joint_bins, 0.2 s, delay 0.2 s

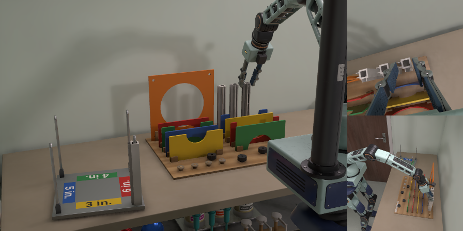R joints 20 56 16 63 -12 35 -6, 788 -129 210, 47 0 -88, 0 -100 0, 37. Torso joints 438. Base. Camera -802 680 696, 90 -28 -33, -31 -95 -2

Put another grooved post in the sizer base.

128 130 128 125 128 128 128 69 128 128 128 128
